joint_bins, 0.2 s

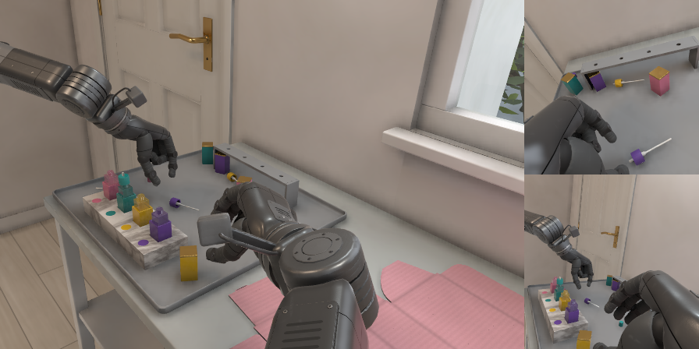R joints 57 78 -54 114 148 -38 -40, 431 -185 159, -9 71 -70, 66 57 50, 36, tips 15 21 124, 21 72 125, 4 72 125, -12 73 122, -28 75 109. L joints 99 49 -98 115 49 -66 100, 549 151 72, 9 -30 -95, -95 -30 1, 17, tips 15 -25 124, 15 -70 126, 6 -43 74, -10 -40 66, -22 -39 60. Torso joints 184. Base. Camera 149 -551 472, 62 65 -44, 74 -68 5

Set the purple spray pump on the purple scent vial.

128 128 128 128 128 128 128 97 128 128 128 128 128 128 128 128 128 128 128 128 128 128 128 119 133 127 132 110 139 152 44 128 128 128 128 128 128 128 128 128 128 128 128 128 128 128 127 128 128 128
